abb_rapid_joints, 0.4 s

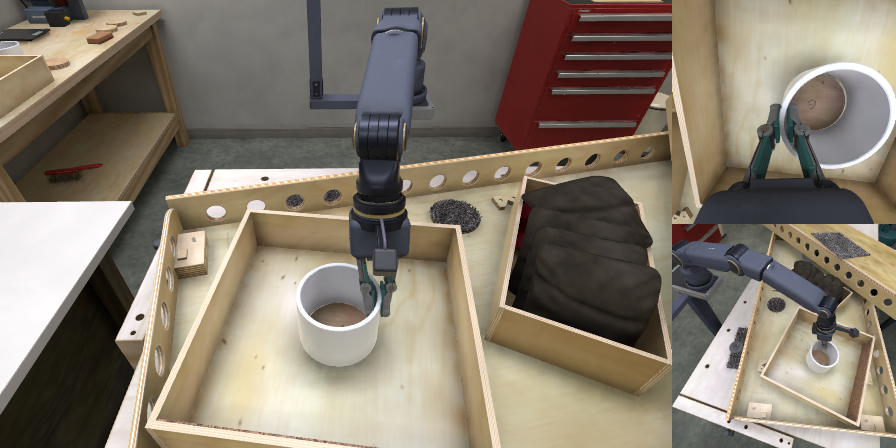R joints 14 68 4 33 2 63 -13, 766 -125 114, 28 3 -96, 0 -100 -3, 7. Camera 1089 -187 544, -75 1 -66, 2 100 0
MoveAbsJ [13.5,68.0,3.7,33.5,1.7,63.1,-12.9], vmax, fine, tool0;
g_MoveTo 7.3;

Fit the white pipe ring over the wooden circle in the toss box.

MoveAbsJ [13.5,68.9,3.7,34.8,1.7,60.8,-13.1], vmax, fine, tool0;
g_MoveTo 0.4;
